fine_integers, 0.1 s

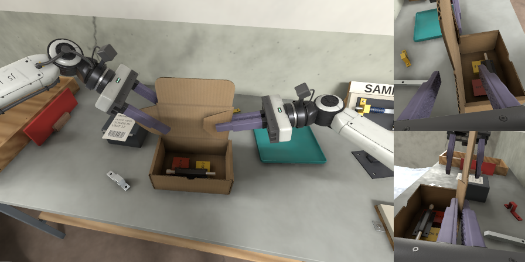R 514 -30 970, -2 96 -26, 100 1 0, 7. L 515 115 984, 0 -77 -64, -100 0 0, 70. Base. Head 4 48. Camera 148 6 1353, 66 5 -75, 8 -100 0
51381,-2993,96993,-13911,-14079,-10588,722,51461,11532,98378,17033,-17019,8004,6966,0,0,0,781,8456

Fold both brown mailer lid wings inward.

51417,-2994,96999,-13973,-14056,-10646,0,51289,15029,98778,17034,-17009,7989,7522,-1,0,-1,776,8455
